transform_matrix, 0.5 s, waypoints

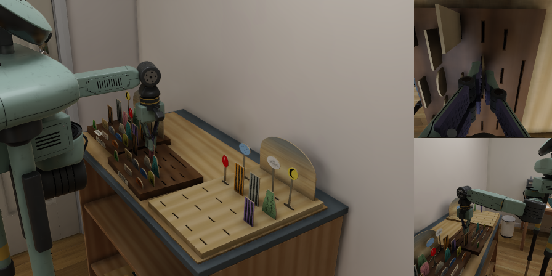R 666 226 89, 0 0 -100, 98 -21 0, 3. Base. Camera -196 -957 784, 62 66 -42, 73 -68 1
matrix: 0.214 0.977 0.000 0.666 0.977 -0.214 -0.002 0.226 -0.002 0.000 -1.000 0.089; gripper: 0.003
base: 0.000 0.000 0.000

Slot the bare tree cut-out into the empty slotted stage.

matrix: 0.214 0.977 0.000 0.665 0.977 -0.214 -0.002 0.227 -0.002 0.000 -1.000 0.088; gripper: 0.000
